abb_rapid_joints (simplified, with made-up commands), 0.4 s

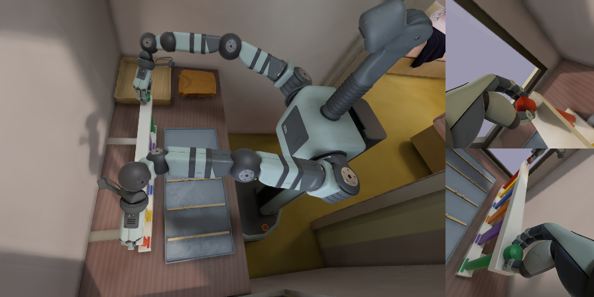R joints 108 23 31 36 -1 -68 -81, 664 -248 1057, 1 -1 -100, 37 93 0, 23, tips 13 22 104, 20 56 105, 5 57 104, -9 36 47. L joints 102 -12 -24 23 47 -75 45, 665 280 1069, 0 0 -100, -10 -99 0, 23, tips 13 -21 104, 20 -55 105, 4 -58 105, -9 -36 47. Torso joints 778. Base. Camera 546 391 1727, -22 -49 -84, -98 11 19
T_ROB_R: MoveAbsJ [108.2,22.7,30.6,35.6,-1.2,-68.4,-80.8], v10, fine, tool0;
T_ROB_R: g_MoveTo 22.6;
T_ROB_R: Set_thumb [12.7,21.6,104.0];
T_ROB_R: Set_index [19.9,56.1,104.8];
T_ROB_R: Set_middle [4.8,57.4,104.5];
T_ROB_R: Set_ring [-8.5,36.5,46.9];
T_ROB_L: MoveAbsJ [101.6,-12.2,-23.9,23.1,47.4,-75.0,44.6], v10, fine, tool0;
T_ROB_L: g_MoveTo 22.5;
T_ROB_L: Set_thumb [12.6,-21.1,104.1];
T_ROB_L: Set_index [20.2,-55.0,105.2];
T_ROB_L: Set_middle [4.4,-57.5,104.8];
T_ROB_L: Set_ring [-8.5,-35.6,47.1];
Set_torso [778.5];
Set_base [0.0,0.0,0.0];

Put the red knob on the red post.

T_ROB_R: MoveAbsJ [107.6,22.6,30.7,35.2,-1.2,-68.5,-80.8], v10, fine, tool0;
T_ROB_R: g_MoveTo 7.7;
T_ROB_R: Set_thumb [16.8,46.7,94.9];
T_ROB_R: Set_index [18.4,42.5,100.3];
T_ROB_R: Set_middle [4.7,45.5,99.9];
T_ROB_R: Set_ring [-8.5,36.1,46.9];
T_ROB_L: MoveAbsJ [100.9,-12.2,-23.8,22.8,47.1,-74.6,45.3], v20, fine, tool0;
T_ROB_L: g_MoveTo 7.9;
T_ROB_L: Set_thumb [14.9,-46.0,94.7];
T_ROB_L: Set_index [18.1,-41.6,101.2];
T_ROB_L: Set_middle [4.3,-44.8,99.9];
T_ROB_L: Set_ring [-8.5,-35.7,47.0];
